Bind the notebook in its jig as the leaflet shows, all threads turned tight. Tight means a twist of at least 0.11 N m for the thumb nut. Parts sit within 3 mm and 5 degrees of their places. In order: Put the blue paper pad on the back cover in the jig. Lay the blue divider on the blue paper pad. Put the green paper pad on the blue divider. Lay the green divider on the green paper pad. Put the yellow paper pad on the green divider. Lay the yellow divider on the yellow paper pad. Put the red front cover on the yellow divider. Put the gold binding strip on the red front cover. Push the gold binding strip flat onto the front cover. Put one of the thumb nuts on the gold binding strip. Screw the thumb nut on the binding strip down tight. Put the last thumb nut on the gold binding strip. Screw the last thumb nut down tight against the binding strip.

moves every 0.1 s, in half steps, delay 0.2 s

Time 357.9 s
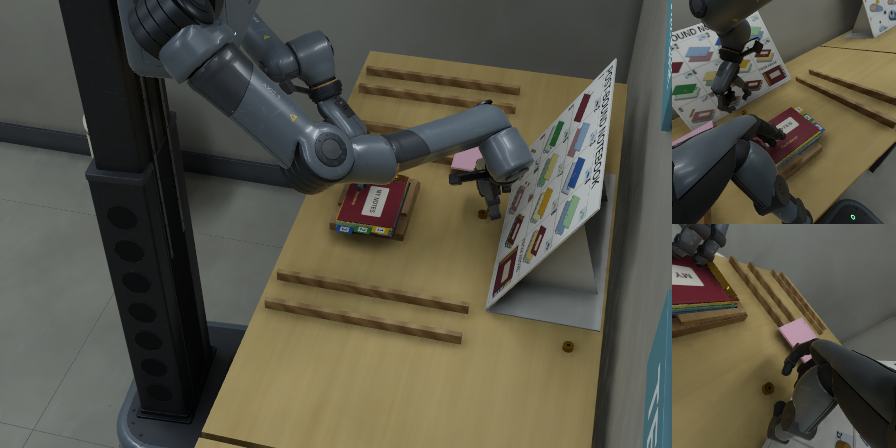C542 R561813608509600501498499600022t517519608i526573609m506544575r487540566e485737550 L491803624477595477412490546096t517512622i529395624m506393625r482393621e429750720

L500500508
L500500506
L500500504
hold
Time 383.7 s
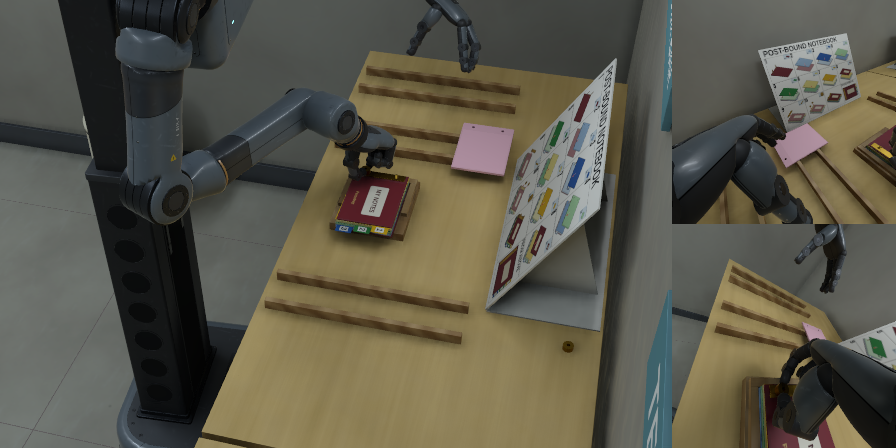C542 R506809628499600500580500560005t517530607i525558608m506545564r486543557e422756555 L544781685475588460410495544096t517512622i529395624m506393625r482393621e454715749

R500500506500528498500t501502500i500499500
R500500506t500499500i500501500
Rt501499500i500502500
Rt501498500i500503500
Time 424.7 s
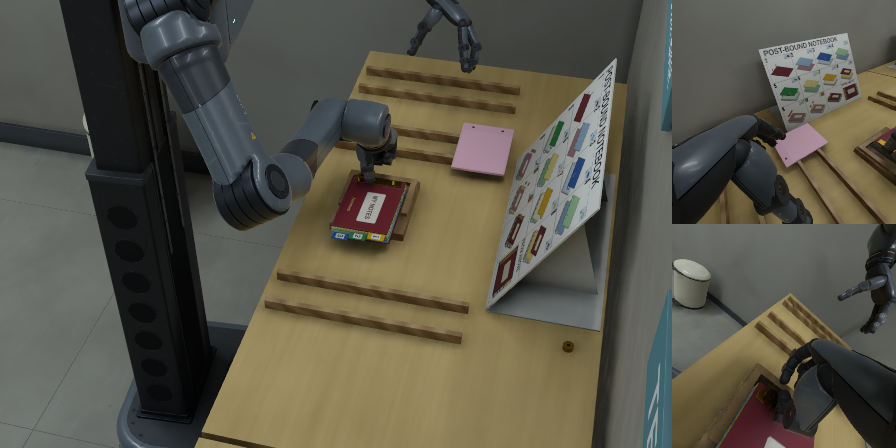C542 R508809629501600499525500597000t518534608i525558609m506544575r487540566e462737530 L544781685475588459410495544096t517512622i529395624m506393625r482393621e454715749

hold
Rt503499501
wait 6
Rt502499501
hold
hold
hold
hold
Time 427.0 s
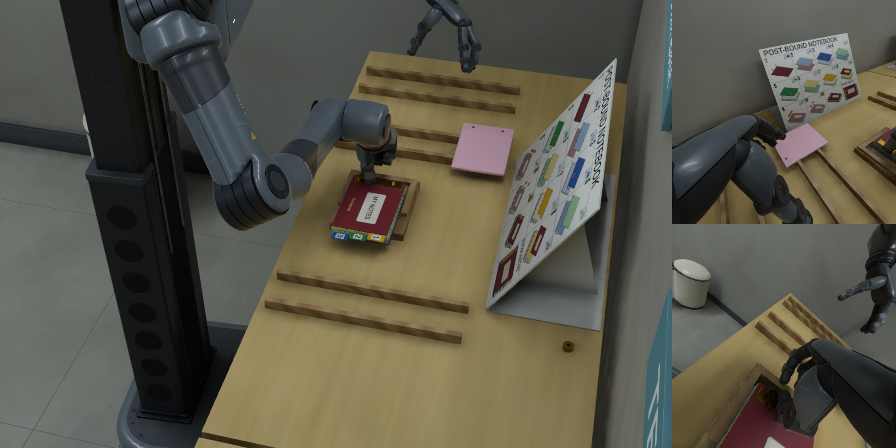C542 R508809629501600499525500597000t517534608i525558609m506544575r487540566e462737530 L544781685475588459410495544096t517512622i529395624m506393625r482393621e454715749

Rt503499501
hold
hold
hold
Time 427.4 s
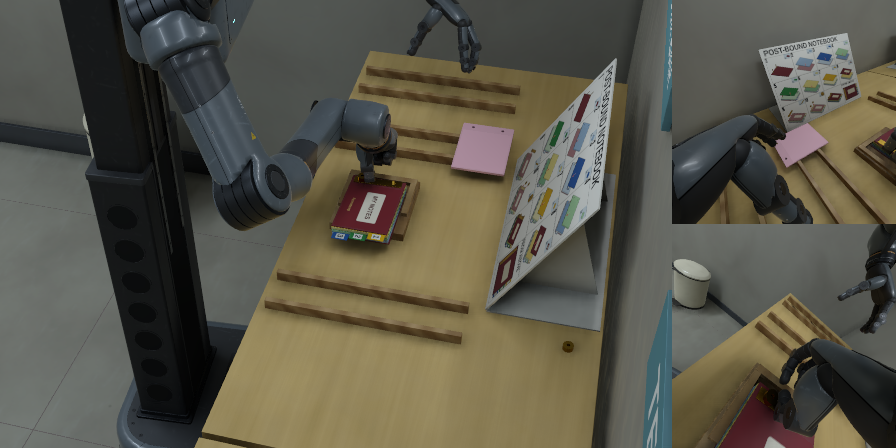C542 R508809629501600499525500597000t517535607i525558609m506544575r487540566e462737530 L544781685475588459410495544096t517512622i529395624m506393625r482393621e454715749

R492492500t503495501i500504501
R492484500
R490484496t503489502i501508500
R488486492t501485501i501511500
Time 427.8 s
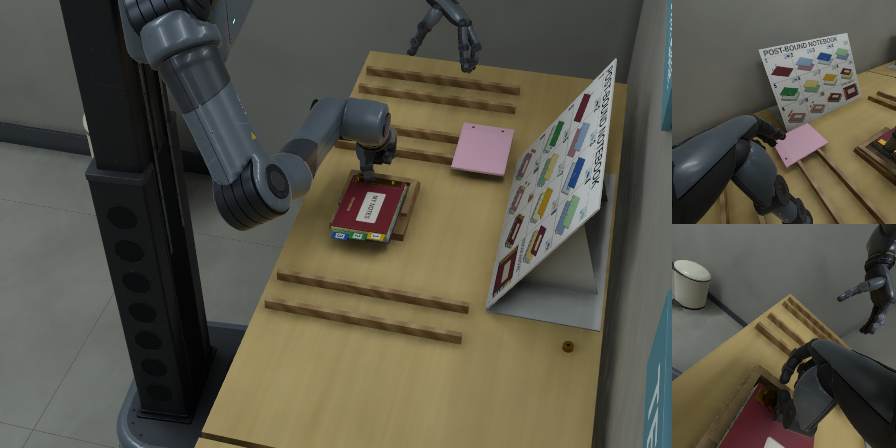C542 R507807629501600500525500597004t519532608i525561609m506544575r487540566e462736530 L544781685475588459410495544096t517512622i529395624m506393625r482393621e454715749

R490492490t498490500
R490498488502500502500t497496499
R488502488t498501499
R488504488t499501499
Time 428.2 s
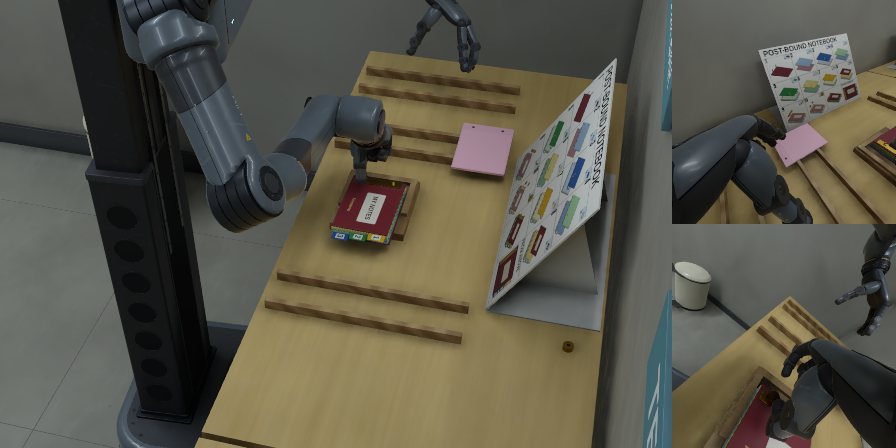C542 R505805627501600500526500597021t519520609i526571609m506544575r487540566e461736528 L544781685475588459410495544096t517512622i529395624m506393625r482393621e454715749

R492508492
R498512498
R500514500
R500514500
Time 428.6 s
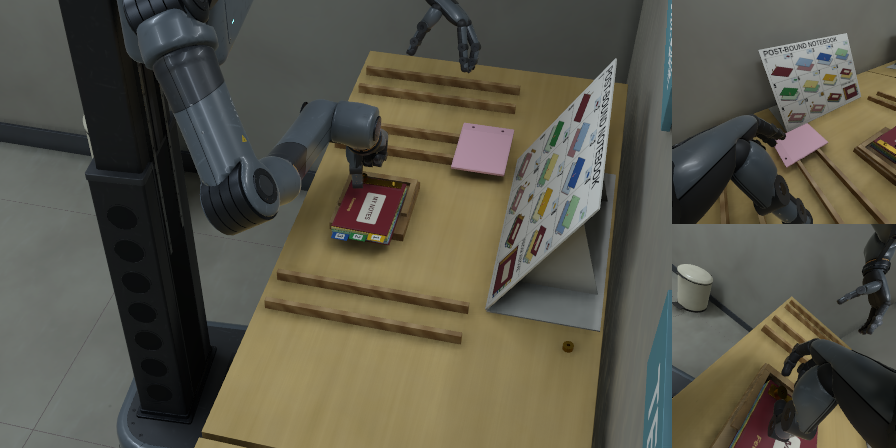C542 R503807625500600501525499597020t518521608i526571609m506544575r487540566e458735526 L544781685475588459410495544096t517512622i529395624m506393625r482393621e454715749

hold
hold
hold
hold
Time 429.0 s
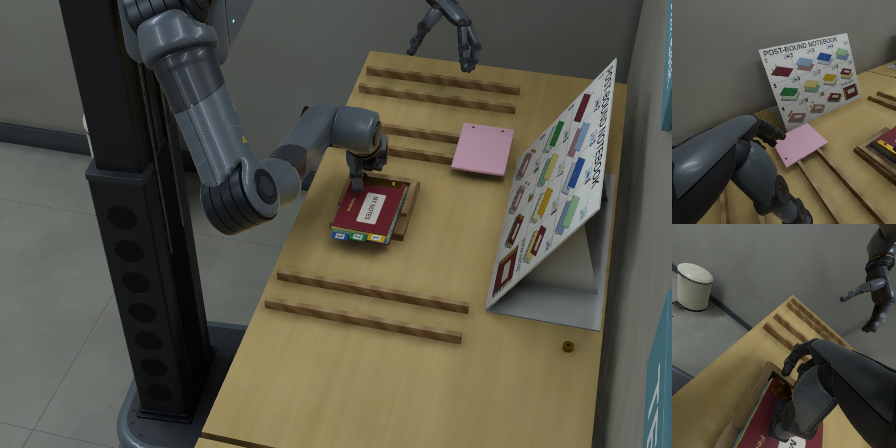C542 R503809625500600501526499597021t518521608i526571609m506544575r487540566e458736527 L544781685475588459410495544096t517512622i529395624m506393625r482393621e454715749

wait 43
R506502498t500504500i500496500
R510502498t499508500i499492500
Rt500512500i499488500
R502500500i500494500
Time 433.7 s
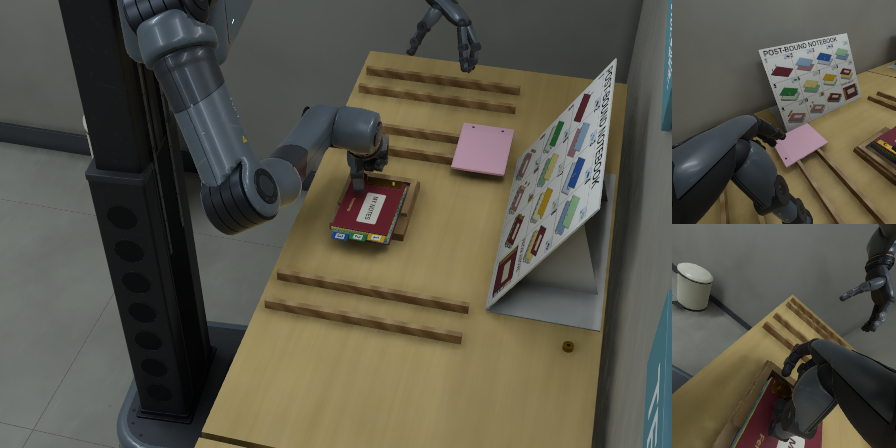C542 R504809625500600501526499597015t517524608i526568609m506544575r487540566e459735527 L544781685475588459410495544096t517512622i529395624m506393625r482393621e454715749

Ri499494499
R500500500t500494499i500499499
Rt500495498i500496498m500500499r500500499
Rt501499498i500494497m500500497r500500497
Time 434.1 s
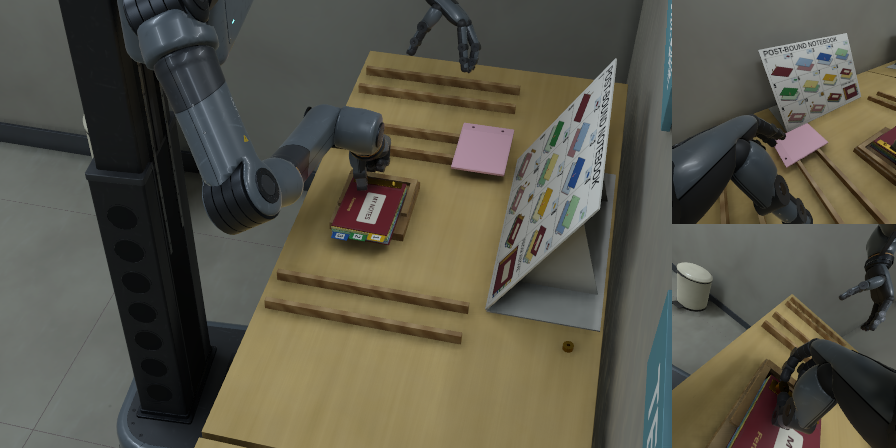C542 R504809625500600501526499597005t517531608i525561609m506544575r487540566e459735527 L544781685475588460410495544096t517512622i529395624m506393625r482393621e454715749

hold
Rt501503499i500495498m500500497r500500497
Rt500500499i500499499m500500497r500500497
Rt500501500i500496499m500500497r500500497
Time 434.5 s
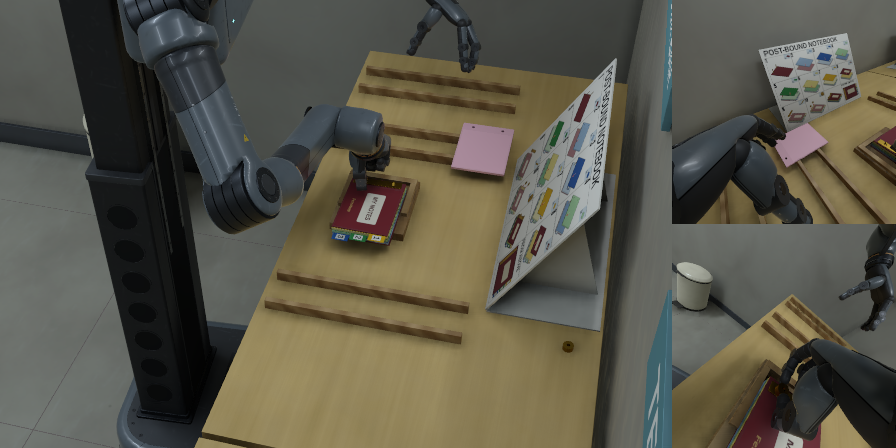C542 R504809625500600501526500597005t518529606i525557608m506544572r487540563e459735527 L544781685475588459410495544096t517512622i529395624m506393625r482393621e454715749

R500500502m500500497r500500497
R500500506m500500497r500501498
R502500510i500497499m500500497
R502500512t500502499i500496498r500501499
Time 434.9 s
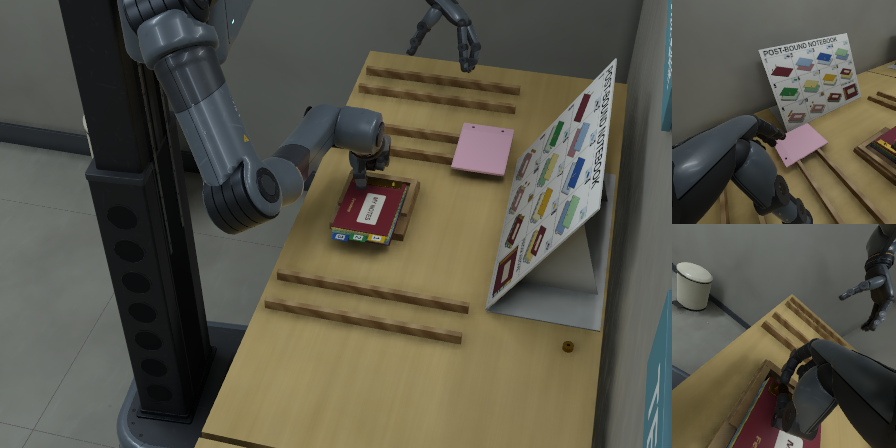C542 R504809625500600501526500597005t518529607i525557608m506544568r487540560e459736527 L544781685475588460410495544096t517512622i529395624m506393625r482393621e454715749

R502500512t500503499m500501498r500501498
R502502512i500495498m500501498
R502502510t500504498i499494497r500501498
R502502510t500505498r500501499
